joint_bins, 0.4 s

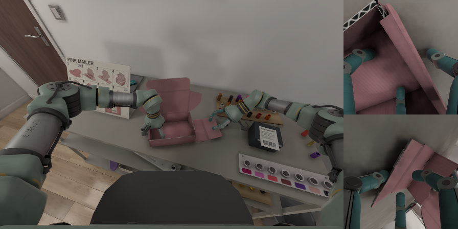R joints 73 44 -100 62 -62 77 57, 536 -235 35, -9 70 -70, -9 70 71, 45, tips 0 -31 147, 26 15 147, -26 15 147. L joints 82 22 -107 92 -122 82 146, 496 82 17, 0 -2 -100, -12 99 -2, 94, tips 0 55 146, 48 -28 146, -48 -28 147. Torso joints 385. Base. Head 0 49. Camera 102 -1 617, 66 0 -75, 0 -100 0

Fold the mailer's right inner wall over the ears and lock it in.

138 128 126 158 122 109 165 81 128 128 128 128 128 128 128 128 128 128 128 128 128 128 128 128 184 128 128 128 129 128 128 128 128 128 128 128 128 128 128 128
